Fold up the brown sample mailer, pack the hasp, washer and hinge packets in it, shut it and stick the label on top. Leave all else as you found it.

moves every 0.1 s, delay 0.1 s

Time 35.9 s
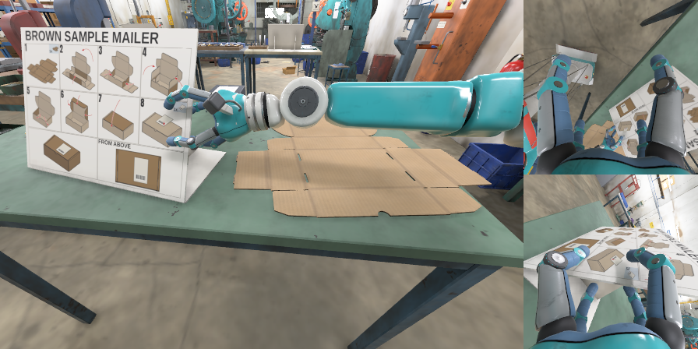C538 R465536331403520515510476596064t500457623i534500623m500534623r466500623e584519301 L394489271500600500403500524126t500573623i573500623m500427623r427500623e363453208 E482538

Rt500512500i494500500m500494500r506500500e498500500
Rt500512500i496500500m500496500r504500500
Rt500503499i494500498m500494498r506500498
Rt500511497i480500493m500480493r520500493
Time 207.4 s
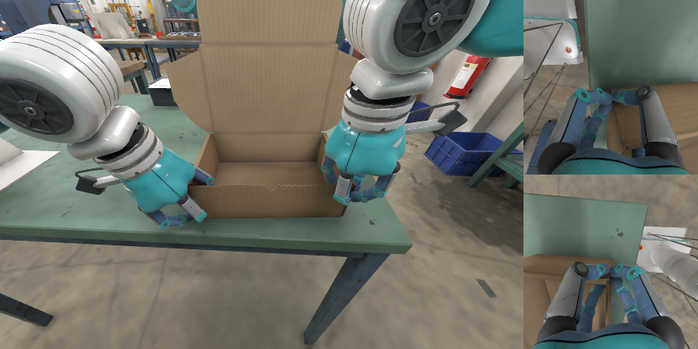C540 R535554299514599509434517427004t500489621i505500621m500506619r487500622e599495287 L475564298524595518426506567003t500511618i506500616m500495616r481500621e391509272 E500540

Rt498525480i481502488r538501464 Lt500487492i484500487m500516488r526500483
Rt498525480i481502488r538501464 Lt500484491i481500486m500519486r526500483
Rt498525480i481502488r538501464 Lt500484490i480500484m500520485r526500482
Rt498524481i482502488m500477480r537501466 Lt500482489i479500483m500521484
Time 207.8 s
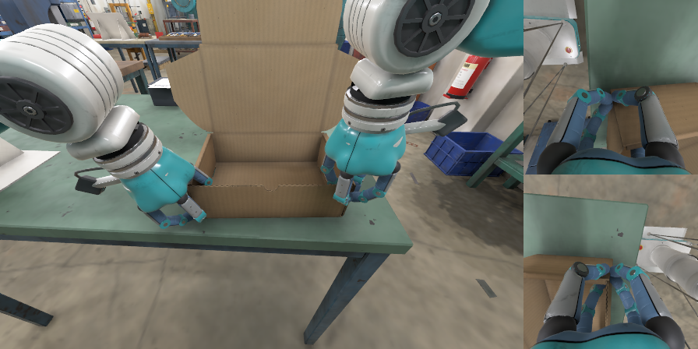C540 R535554299514599509434517427004t500489621i505500621m500506619r487500622e599495287 L475564298524595518426506567002t500510619i506500617m500495616r486500619e391509272 E500540

R502502500501500502500t499512493i491501495m500488492r521501487
R503502502503500506500t500499500i500500501m500501500r500500501 Lt500482488r525501482
R503501503505501508500t500498500i502500500m500502500r498500500 Lr525501482
R503500503504501508500t500497500i503500500m500503500r497500500 Lt500484490i481500486m500519486r522501485
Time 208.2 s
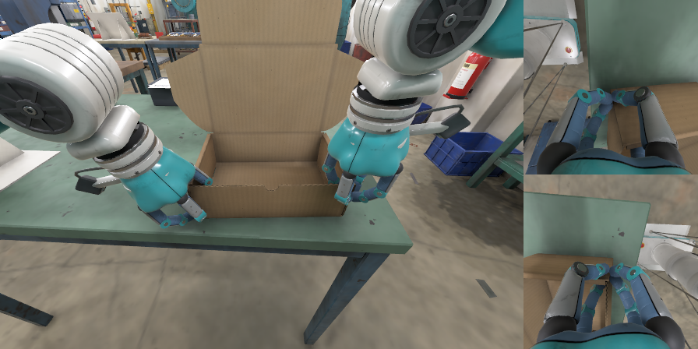C540 R535554300508599513433515427006t500487622i507500622m500507619r486500622e603495285 L475563298524595518426506567002t500510619i505500617m500495616r485500620e391509272 E500540

R502499501503500506500t500497500i503500499m500503500r496500500 Lt500482488i479500482m500521483r525502482
R501497501503500504500t500499500i501500500m500501500r499500500 Lr525502482
R497481499t500491501i513500501m500510502r491500500 Lt501485490i481500485m500519486r522502485
R492459496500500501500t500494501m500510503r493500500 Lt501483488i479500483m500521484r524502483
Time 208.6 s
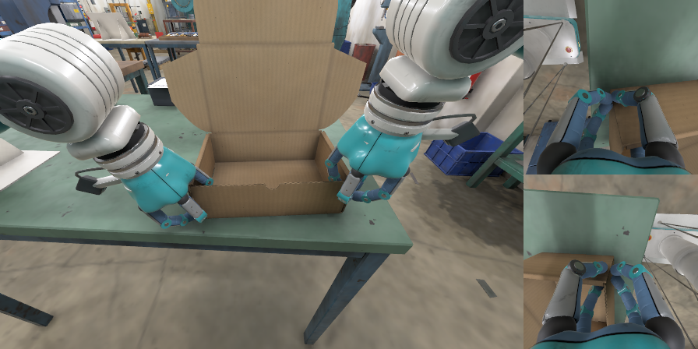C540 R536553300500599517431512428012t500484622i509500622m500510619r483500622e607494284 L475563297524595518426506567002t500510619i505500617m500495617r485500620e391509272 E500540

R487460497t500502501i497500501m500502504r498500501 L500499499500500504500t500492495i489500493m500511493r513501493
R483479502499500501500t500504501i497500501m500501503r498500501 L501499500500500510500t500501500i499500500m500501500r500500501
R477495507498500502500m500498501r499500500 L502499500500500514500t500502500i502500500m500498500r498500500
R470499511498500503500t500505500i494500499m500495500r498500500 L502499500499500514500t500503500i503500500m500497500r497500500
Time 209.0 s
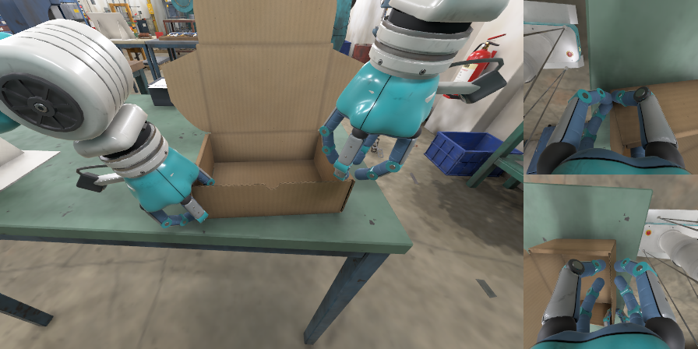C540 R529541300498599516431511428019t500483623i513500624m500516623r478500623e601490288 L475563297515597518426499567003t500511619i507500618m500494618r484500621e397509277 E500540

R462499514497500505500t500505500i494500500m500495500 L502499500499500511500t500504500i503500499m500497499r496500499
R456498517496499506500t500505500m500495500 L501499500500500508500t500504502i504500502m500495502r496500502
R450499521495499507500t500505500i495500500m500494500 Lt500507504i505500505m500494506r494500503
R444499525494499508500t500505500i494500500m500494500 L500499499500500502500t500507504i505500505m500494506r494500503
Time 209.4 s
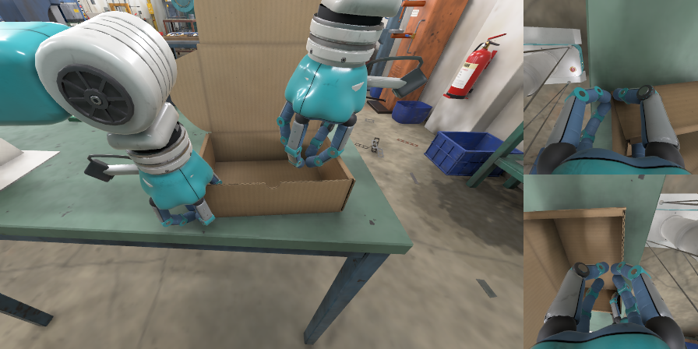C540 R512541307491599511431502427010t500488623i508500624m500511623r476500623e585491292 L476563298500599517427488567012t500515620i510500619m500490618r480500621e403508280 E500540

R440499528494499509500t500505500m500494500 Li502500503m500497504
R439499530494499509500t500505500i496500499m500493499 Li498500501m500503501
R448499525495500508500t500506499 L500498499t500501500i496500500
R472499513497500505500t500505498i492500496m500492496r505500499 Li496500500m500505500
